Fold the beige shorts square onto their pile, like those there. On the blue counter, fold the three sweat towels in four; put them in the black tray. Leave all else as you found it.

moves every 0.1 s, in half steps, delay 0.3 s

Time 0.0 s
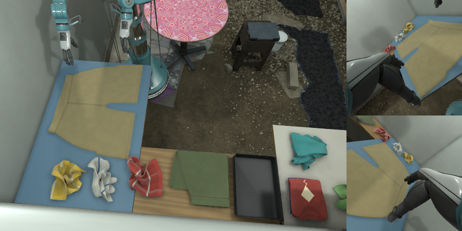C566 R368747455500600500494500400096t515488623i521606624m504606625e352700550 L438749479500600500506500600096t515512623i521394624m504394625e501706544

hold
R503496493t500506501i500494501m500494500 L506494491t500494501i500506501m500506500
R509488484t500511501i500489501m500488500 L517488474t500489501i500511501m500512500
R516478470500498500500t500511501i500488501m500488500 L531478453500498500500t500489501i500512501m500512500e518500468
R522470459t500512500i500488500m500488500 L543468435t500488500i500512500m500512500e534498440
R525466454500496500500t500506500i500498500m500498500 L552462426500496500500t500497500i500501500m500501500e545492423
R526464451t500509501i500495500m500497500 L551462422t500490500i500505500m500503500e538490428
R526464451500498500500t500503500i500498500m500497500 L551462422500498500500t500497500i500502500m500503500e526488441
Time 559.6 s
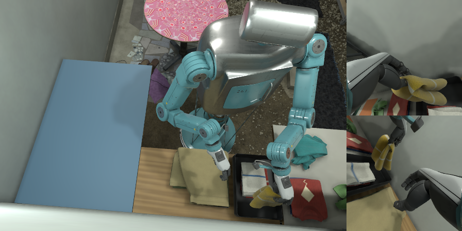C566 R556746298508598481538480410046t515516624i521578625m504577625e498744369 L611739269509597476467526591002t506462623i525450624m503440626e648724352

hold
hold
hold
hold
hold
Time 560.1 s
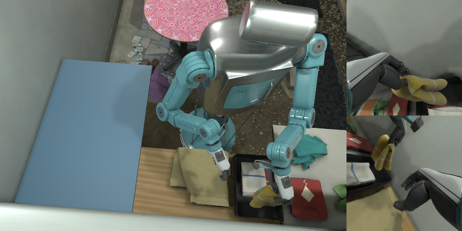C566 R556746298508598481538480410046t515516624i521578625m504577625e498744369 L611739269509597476467526591002t506462623i525450624m503440626e648724352

hold
hold
hold
hold
hold
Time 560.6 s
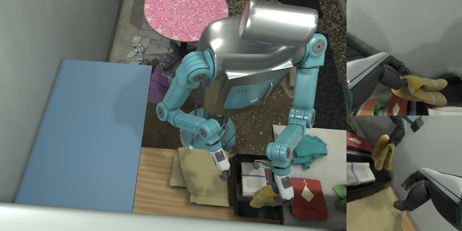C566 R556746298508598481538480410046t515516624i521578625m504577625e498744369 L611739269509597476467526591002t506462623i525450624m503440626e648724352

hold
hold
L499506496500498500500
L499514494e505494495
L499522494498496500500e509490494
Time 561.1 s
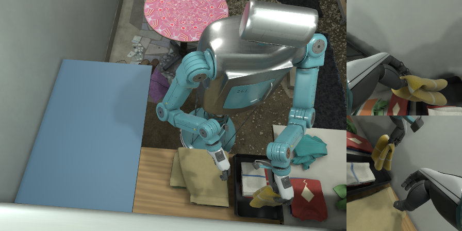C566 R556746298508598481538480410046t515516624i521578625m504577625e498744369 L611739269509597476467526591002t506462623i525450624m503440626e648724352

L501526494498494500500e506496499
L501530496498494500500
L500534498
L500534498498496500500
L500532500
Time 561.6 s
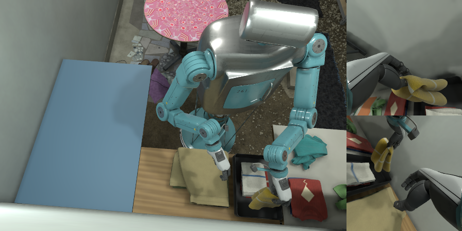C566 R556746298508598481538480410046t515516624i521578625m504577625e498744369 L611746267510596475463527589002t506462623i525451624m503440626e649723352

L499530506496498501500
L499528515
L502526518496500499500
L502524520496500499500
L503524522
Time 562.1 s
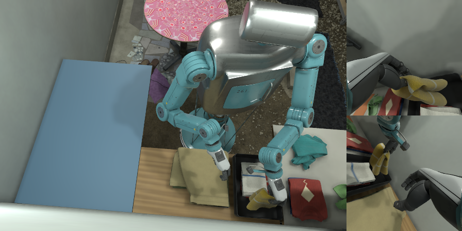C566 R556746298508598481538480410046t515516624i521578625m504577625e498744369 L611753269510596473461529588002t506462623i525451624m503440626e648727355

L501522524498500500500
L502522526496500501500
L502522526
L502522526498500500500
L501520524498500500500e514510516
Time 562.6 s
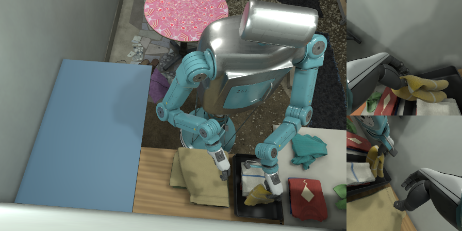C566 R556746298508598481538480410046t515516624i521578625m504577625e498744369 L611760274510595470461532587002t506462623i525450624m503440626e651732360

L501520524496500499500
L501520524
L502522526496500501500
L502522526
L502522526496500501500
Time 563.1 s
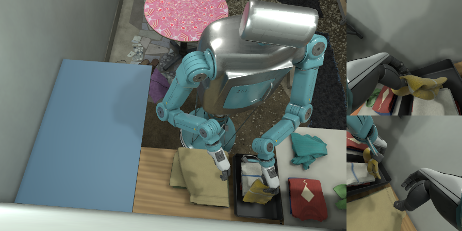C566 R556746298508598481538480410046t515516624i521578625m504577625e498744369 L612765281510594467462534586001t506462623i526450624m503440626e654735365

L501520524
L502520526496500501500
L502518526496498499500
L502520526496500499500
L502518526496500501500
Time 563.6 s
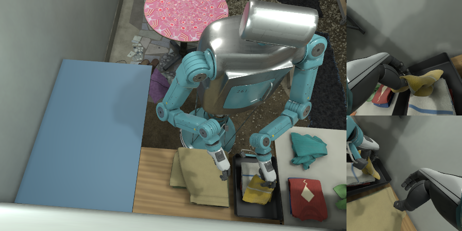C566 R556746298508598481538480410046t515516624i521578625m504577625e498744369 L612770288509593464461537585001t506462623i526450624m503440627e656739372

L502518528496500501500
L502518528496500501500e512508518
L502520528496500499500e512506518
L502518528496500499500e509508523
L502516528496500501500e502512530
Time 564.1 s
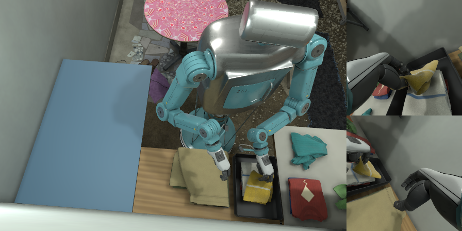C566 R556746298508598481538480410046t515516624i521578625m504577625e498744369 L613775295509591461461540583001t506461623i526450624m503440627e659742377

L502516528496500501500e501514533
L502516528496500501500e504510528
L502516528496500501500e507506523
L501512524496500501500
L500508518496500499500
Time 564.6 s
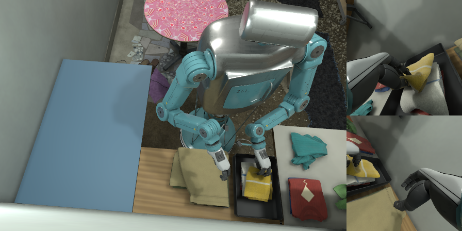C566 R556746298508598481538480410046t515516624i521578625m504577625e498744369 L613780302509590457461543582001t506461623i526450624m503440627e660744384

Lm501515493
hold
hold
hold
hold
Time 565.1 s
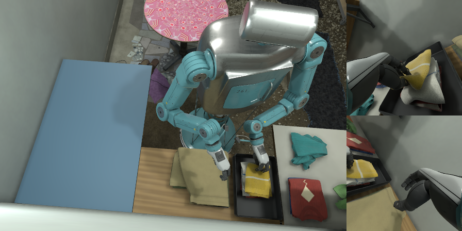C566 R556746298508598481538480410046t515516624i521578625m504577625e498744369 L613782306509589455461545581001t505461623i526450624m503440627e661745388

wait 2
L500498502t512472488i494513494m502514494
L500496502t511484494i495504497m502506496
L500496502t510507500i497489501m501493498
L500496502t510520501i498476501m500485498
L501494504t510523502i498478501m500485499
L501494504t506520501i498480500m500489500
L500494502t501508500i499492500m500496500
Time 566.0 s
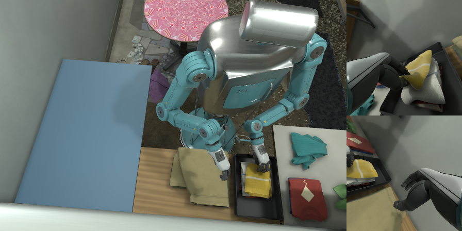C566 R556746298508598481538480410046t515516624i521578625m504577625e498744369 L613781306509589455461545581017t512468623i522439625m504433625e661745388

L500496502t499501500i500498500
Lm500501500
Lt499498500
Li500501500
hold
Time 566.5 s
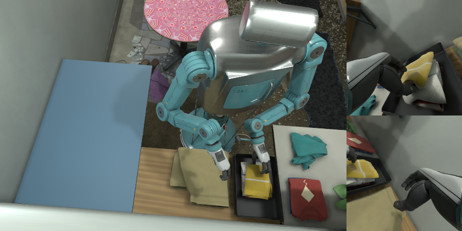C566 R556746298508598481538480410046t515516624i521578625m504577625e498744369 L613779307509589455461545581045t515484624i521423625m504424625e662745388

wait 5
L499498506
L497494515
L497488523
L498480527
L499474525505502497500
L498470519509504496500
L499468513511504494500e505496487
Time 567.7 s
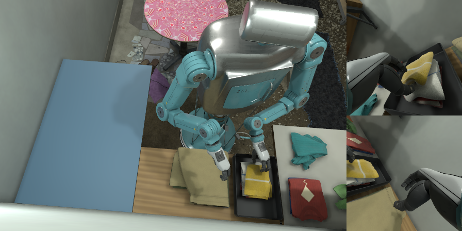C566 R556746298508598481538480410046t515516624i521578625m504577625e498744369 L613778310509589455461545581044t515483624i521424625m504424625e662746390

L500466510511504494500
L502464508513506495500
L501462504512508497500
L504462501510512498500
L506462501510516500500
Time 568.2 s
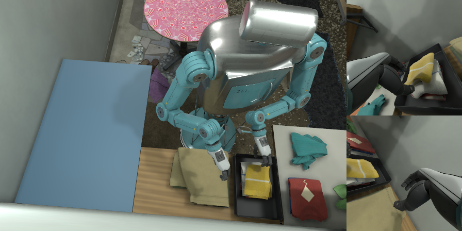C566 R556746298508598481538480410046t515516624i521578625m504577625e498745369 L613769315512592463467538586044t515483624i521424625m504424625e663745388

L508462500511516502500
L508464500511514504500
L508464500511514502500e522484481
L510466498509514502500e522482481
L508472498507510503500e517486486
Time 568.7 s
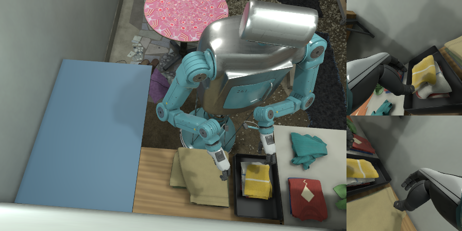C566 R556746298508598481538480410046t515516624i521578625m504577625e498745369 L614760316508595470477531592044t515483624i521424625m504424625e668742385

L506480499504506501500
L502488500502504500500
hold
hold
hold
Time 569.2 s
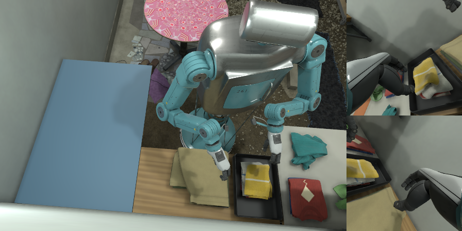C566 R556746298508598481538480410046t515516624i521578625m504577625e498744369 L616753316504597476485524596044t515483624i521424625m504424625e672739381

hold
L509500496500506500500t500506500i500494500m500494500
L521500493498514500500t500508500i500492500m500492500
L534500489498522500500t500507500
L540500487498528502500
L544498485497530503500
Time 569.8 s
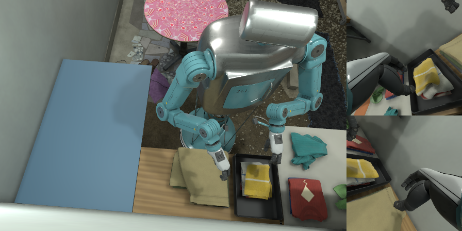C566 R556746298508598481538480410046t515516624i521578625m504577625e498744369 L618752315503597475490525596053t515487624i521419625m504419625e675738382

L546498484496530501500
L546500484498530500500
L546500484498532500500
L546498484497532503500
L546500486497530503500
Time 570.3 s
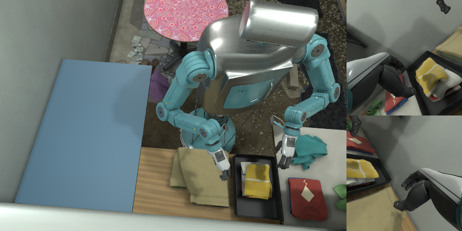C566 R556746298508598481538480410046t515516624i521578625m504577625e498744369 L628752311495596474516527595060t515491624i521416625m504416625e694727389

L544498485497530503500
L544500485498532500500
L544500485498532500500
L546498484497532503500
L546498484497530503500
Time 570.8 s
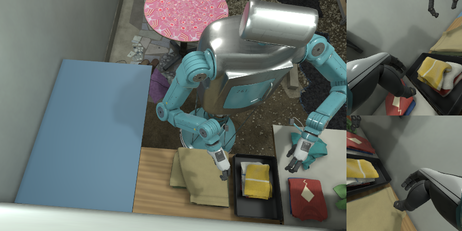C566 R556746298508598481538480410046t515516624i521578625m504577625e498744369 L640752307486596474542529586060t515491624i521416625m504416625e707712393

L546498484498528500500
L536500486498524500500
L524498489498518502500e504482489
L511500496498510502500e503490493
hold
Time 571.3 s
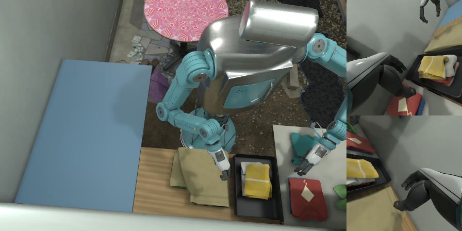C566 R556746298508598481538480410046t515516624i521578625m504577625e498744369 L651752303479595476562532572060t515491624i521416625m504416625e712700392

hold
hold
Rt500494500i500506500m500506500 L497498505502496498500t500505500i500495500m500495500
R498500500t500489500i500511500m500512500 L492496510503492497500t500511500i500489500m500489500
Rt500484500i500516500m500516500 L487494515503486497500t500516500i500485500m500484500
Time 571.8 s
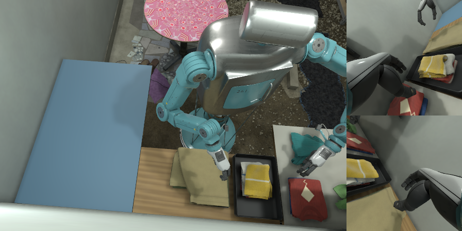C566 R556746298508598481538480410046t515516624i521578625m504577625e498745369 L653751302477594476565533569060t515491624i521416625m504416625e713698391

R496500501t500482500i500517500m500518500 L483492518503482497500t500516499i500484499m500483500
Rt501484499i500514500m500518500 L481490518505480497500t500512498m500488500
R498500500t500487498i500509500m500513500 L483490518506480499500i500494499
R498500500i500506499 L483492518506480499500
R496500501t500496499i500504499 L483492518505480497500
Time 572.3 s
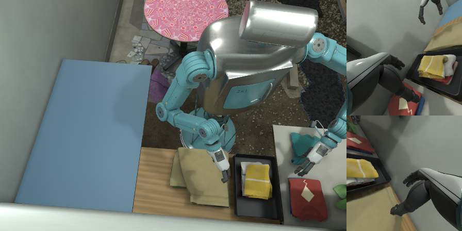C566 R556746298508598481538480410093t515493624i521601625m504602626e498744369 L649750306483596477555528579096t515511623i521395624m504395625e713697393

R496500501 L481492518505478497500
R496500499 L483490518503478497500
L483490518503480497500
R498500500 L483492518505482497500
R496500501 L486494513505484497500
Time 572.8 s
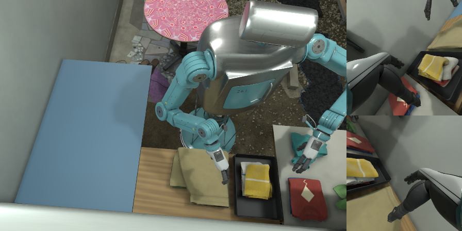C566 R555746299508598481538480410096t515488623i521606624m504606626e497744370 L646748311489597478541524588096t515512623i521395625m504394625e712702394

L490496510503488497500
L493498506
L498500502500498500500
hold
hold
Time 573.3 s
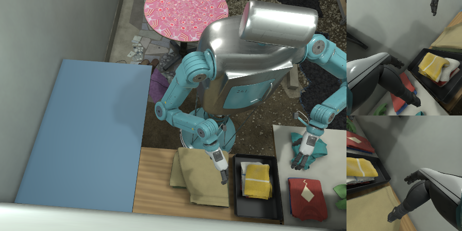C566 R554746299508598481538480410096t515488623i521606624m504606626e497744370 L643746314494598481530520593096t515513623i521395625m504394625e710705392

hold
B498500500
B488500500
B473500499
R499498506 B458500499
B449500499
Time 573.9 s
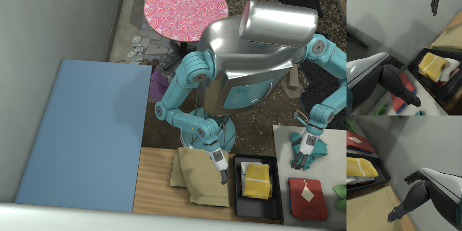C566 R554746300507598481538480410096t515488623i521606624m504606626e496744372 L642747315494598481530520593096t515513623i521395625m504394625e710705394

B445500499
B448500499
B456500499
L500500498 B468500499
B484500500
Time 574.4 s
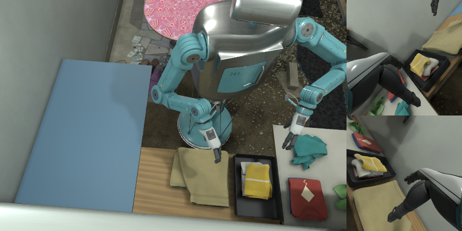C566 R548746327508598481538480410096t515488623i521606624m504606626e490744398 L636746342494598480530521593096t515513623i521395625m504394625e704705419

hold
hold
hold
hold
hold
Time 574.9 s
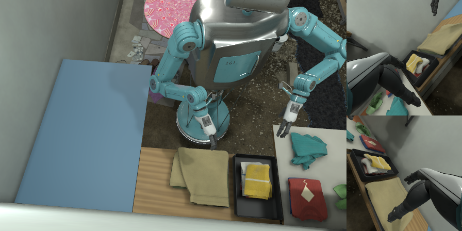C566 R546746335507598481537480410096t515488623i521606624m504606626e488744407 L634746350494598480530520593096t515513623i521395625m504394625e702705428

hold
hold
hold
hold
hold
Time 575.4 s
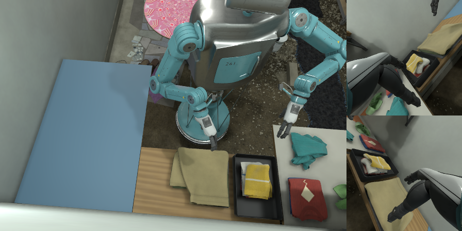C566 R546746335507598481537480410096t515488623i521606624m504606626e488744407 L634746350494598480530520593096t515513623i521395625m504394625e702705428

hold
hold
hold
hold
hold
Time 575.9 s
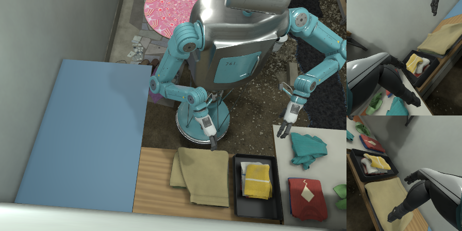C566 R546746335507598481537480410096t515488623i521606624m504606626e488744407 L634746350494598480530521593096t515513623i521395625m504394625e702705428

hold
hold
hold
hold
hold
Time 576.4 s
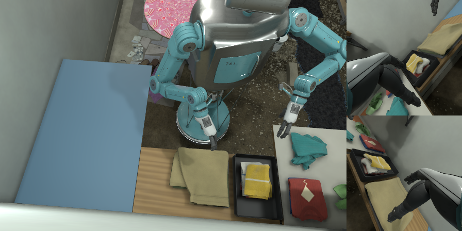C566 R546746335507598481537480410096t515488623i521606624m504606626e488744407 L634746350494598480530521593096t515513623i521395625m504394625e702705428

done
